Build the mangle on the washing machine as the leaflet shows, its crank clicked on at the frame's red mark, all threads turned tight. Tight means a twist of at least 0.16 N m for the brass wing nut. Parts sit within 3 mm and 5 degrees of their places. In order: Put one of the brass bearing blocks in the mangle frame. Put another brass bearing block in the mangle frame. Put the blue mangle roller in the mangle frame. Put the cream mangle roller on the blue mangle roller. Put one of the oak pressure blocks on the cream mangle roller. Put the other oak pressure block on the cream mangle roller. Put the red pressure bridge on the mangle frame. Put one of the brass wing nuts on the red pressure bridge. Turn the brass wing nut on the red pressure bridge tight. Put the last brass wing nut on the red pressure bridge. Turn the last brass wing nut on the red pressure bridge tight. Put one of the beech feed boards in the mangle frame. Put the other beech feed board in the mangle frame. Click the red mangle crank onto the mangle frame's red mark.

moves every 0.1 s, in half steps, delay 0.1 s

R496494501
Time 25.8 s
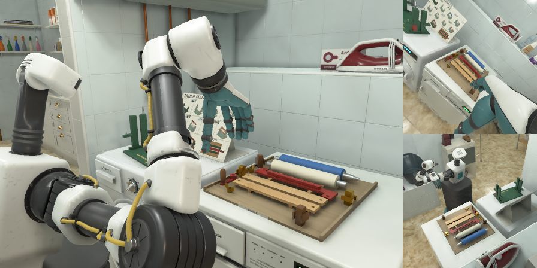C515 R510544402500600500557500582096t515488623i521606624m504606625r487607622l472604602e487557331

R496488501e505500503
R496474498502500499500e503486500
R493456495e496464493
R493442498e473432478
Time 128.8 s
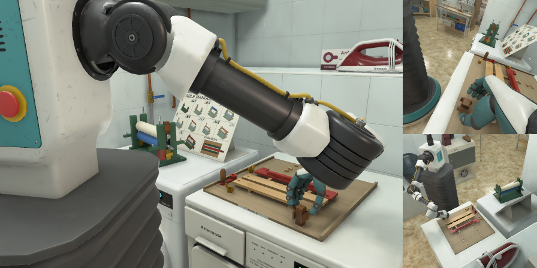C515 R565600427473594478436500577046t515516625i521578625m503577625r487578622l473580609e550536359

R495514497
hold
hold
hold
Rt500505500i500496500m501495500r500494500l499496500
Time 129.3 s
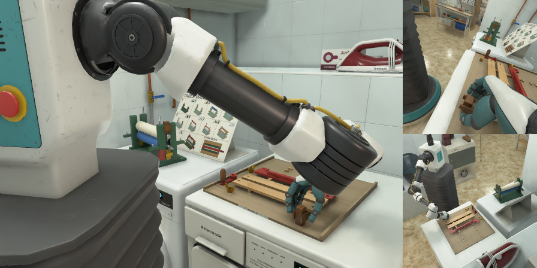C515 R565603427474594478436500577046t515516625i521578625m503577625r487578622l473580609e549538359

hold
Rt500505500i500496500m500495500r500494500l500496500
Rt500505500i500496500m500495500r500494500l500496500
Rt500504500i500496500m500495500r500494500l500496500
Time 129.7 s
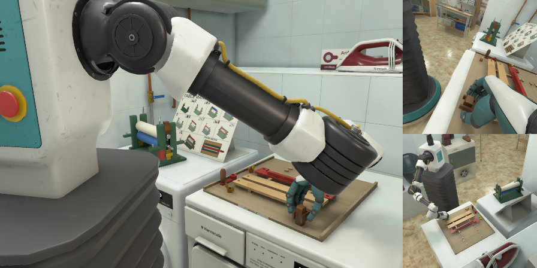C515 R565603427474594478436500577036t515521625i521573625m504571625r487572622l472576609e549538359

Rt500505500i500496500m500495500r500494500l500496500
Rt500505500i500496500m500495500r500494500l500495500
Rt500505500i500496500m500495500r500494500l500495500
Rt499500500i500496501m500501500r500494499l500495500
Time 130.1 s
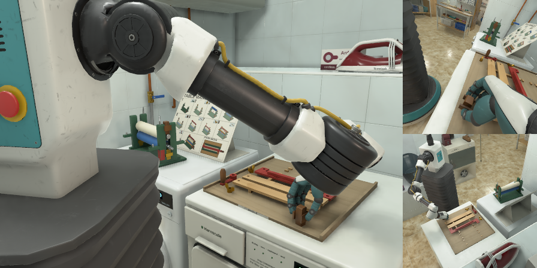C515 R564603427474594478436500577027t516525625i521568625m504566626r487564622l472570609e549538359

Rt500503499i499500500m500499499r500499499l500495500
Rt500511497i499497499m500497499
Rt501519495i500493497m500494498
Rt502521494i500490497m500492498
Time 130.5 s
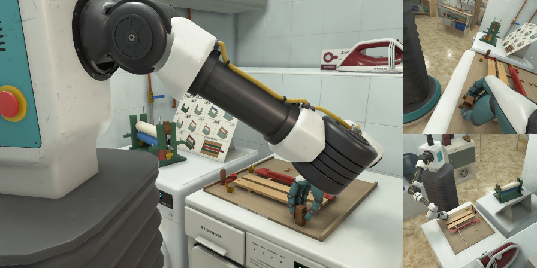C515 R565603427474594478436500577026t515526625i521568626m504567626r487561621l472564609e549538359

Rm500492497
R497486500t501519494i500489497l500499500
R497468500
R500446500
